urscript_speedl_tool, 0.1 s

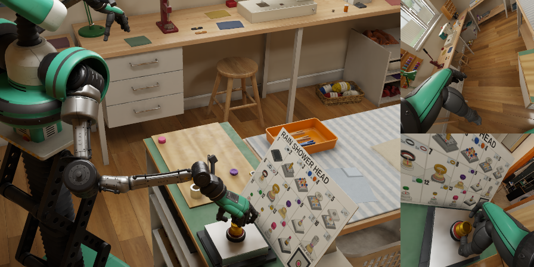R 108 1083 1136, 1 100 5, 99 0 -17, 33, tips 15 14 110, 16 80 110, 6 44 71, -9 41 62, -21 40 56. L -328 784 1881, 0 100 0, -61 0 -80, 96, tips 15 12 123, 21 -106 124, 4 -106 125, -13 -107 122, -28 -104 102. Base. Camera 1189, 0 56 83, 100 0 0

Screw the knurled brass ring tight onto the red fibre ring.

speedl(in_tool([0.004, 0.001, -0.065, 0.00, 0.00, 0.00]), a=5) # right
rq_move(168) # right
set_thumb([0.000, 0.000, 0.000]) # right
set_index([0.000, 0.000, 0.000]) # right
set_middle([0.000, 0.000, 0.000]) # right
set_ring([-0.010, 0.009, 0.000]) # right
set_little([0.000, 0.000, 0.000]) # right
speedl(in_tool([0.000, 0.000, 0.000, 0.00, 0.00, 0.00]), a=5) # left
rq_move(0) # left
set_thumb([0.000, 0.000, 0.000]) # left
set_index([0.000, 0.000, 0.000]) # left
set_middle([0.000, 0.000, 0.000]) # left
set_ring([0.000, 0.000, 0.000]) # left
set_little([0.000, 0.000, 0.000]) # left
set_base([0.000, 0.000, 0.00])
